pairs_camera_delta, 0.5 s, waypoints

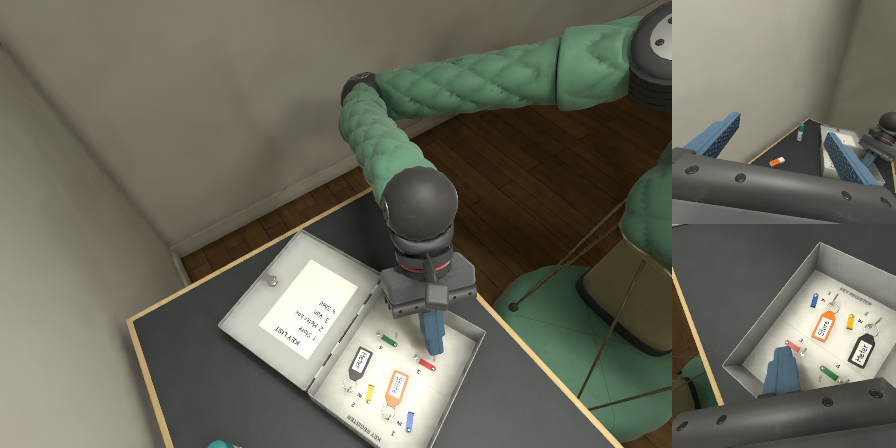R 136 166 528, 18 91 37, -97 23 -9, 0. L 194 321 78, -92 -23 31, 38 -69 61, 110. Camera 576, -6 -57 -82

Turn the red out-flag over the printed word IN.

R: position x=-2 y=-71 z=-22 rotation rx=-9.2 ry=+2.2 rz=-0.9 | L: position x=-1 y=+0 z=+0 rotation rx=+0.0 ry=+0.0 rz=-0.1
